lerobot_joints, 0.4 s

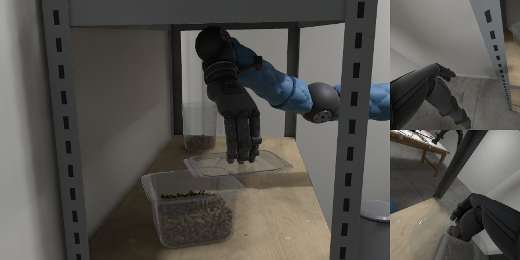R joints 89 39 -32 48 84 -107 -56, 608 -392 1106, -4 5 -100, 41 91 3, 13, tips 17 30 123, 25 59 124, 6 60 124, -14 60 121. L joints 101 -1 -56 82 49 -113 63, 552 -37 1179, 0 0 -100, -100 0 0, 96, tips 17 13 122, 29 -106 123, 6 -107 125, -18 -107 121. Torso joints 326. Camera 1096 115 1315, -58 -78 -23, -80 60 -2
{"right_j1.pos": 89.2, "right_j2.pos": 39.3, "right_j3.pos": -32.4, "right_j4.pos": 47.6, "right_j5.pos": 84.1, "right_j6.pos": -106.9, "right_j7.pos": -56.0, "right_grip.pos": 13, "right_thumb_x.pos": 17.1, "right_thumb_y.pos": 30.2, "right_thumb_z.pos": 123.5, "right_index_x.pos": 24.6, "right_index_y.pos": 59.4, "right_index_z.pos": 124.5, "right_middle_x.pos": 5.6, "right_middle_y.pos": 59.6, "right_middle_z.pos": 124.2, "right_ring_x.pos": -13.7, "right_ring_y.pos": 59.6, "right_ring_z.pos": 121.0, "left_j1.pos": 100.5, "left_j2.pos": -0.5, "left_j3.pos": -56.0, "left_j4.pos": 81.5, "left_j5.pos": 48.6, "left_j6.pos": -112.8, "left_j7.pos": 63.1, "left_grip.pos": 100, "left_thumb_x.pos": 16.9, "left_thumb_y.pos": 12.6, "left_thumb_z.pos": 122.0, "left_index_x.pos": 29.1, "left_index_y.pos": -106.0, "left_index_z.pos": 123.5, "left_middle_x.pos": 5.6, "left_middle_y.pos": -106.9, "left_middle_z.pos": 124.6, "left_ring_x.pos": -18.0, "left_ring_y.pos": -107.0, "left_ring_z.pos": 121.0, "t1.pos": 326.4}

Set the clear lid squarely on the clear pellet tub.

{"right_j1.pos": 91.7, "right_j2.pos": 39.1, "right_j3.pos": -31.5, "right_j4.pos": 47.7, "right_j5.pos": 83.6, "right_j6.pos": -108.8, "right_j7.pos": -54.8, "right_grip.pos": 0, "right_thumb_x.pos": 19.1, "right_thumb_y.pos": 48.1, "right_thumb_z.pos": 118.1, "right_index_x.pos": 23.7, "right_index_y.pos": 49.0, "right_index_z.pos": 120.8, "right_middle_x.pos": 5.6, "right_middle_y.pos": 55.2, "right_middle_z.pos": 122.4, "right_ring_x.pos": -13.7, "right_ring_y.pos": 57.6, "right_ring_z.pos": 120.1, "left_j1.pos": 99.2, "left_j2.pos": -2.0, "left_j3.pos": -52.7, "left_j4.pos": 82.6, "left_j5.pos": 45.1, "left_j6.pos": -115.7, "left_j7.pos": 61.7, "left_grip.pos": 100, "left_thumb_x.pos": 16.9, "left_thumb_y.pos": 12.6, "left_thumb_z.pos": 122.0, "left_index_x.pos": 29.1, "left_index_y.pos": -106.0, "left_index_z.pos": 123.5, "left_middle_x.pos": 5.6, "left_middle_y.pos": -106.9, "left_middle_z.pos": 124.6, "left_ring_x.pos": -18.0, "left_ring_y.pos": -107.0, "left_ring_z.pos": 121.0, "t1.pos": 308.4}
